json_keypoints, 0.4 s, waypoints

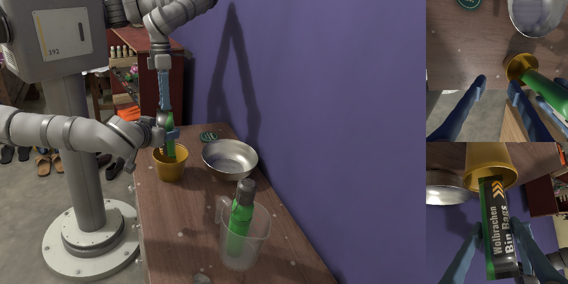R 574 37 198, -35 83 -44, -92 -39 -1, 49. L 460 132 215, 22 -10 -97, 81 -53 24, 42. Camera 1138 -456 673, -51 66 -56, 75 66 9
{"right": {"points": [615.6, -62.8, 250.7, 605.4, 50.0, 198.2, 542.2, 23.1, 197.7]}, "left": {"points": [433.1, 144.1, 331.2, 485.3, 115.4, 222.5, 434.8, 148.1, 207.3]}}

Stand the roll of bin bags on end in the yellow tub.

{"right": {"points": [616.3, -63.1, 179.9, 602.1, 47.9, 127.2, 547.3, 24.7, 126.7]}}
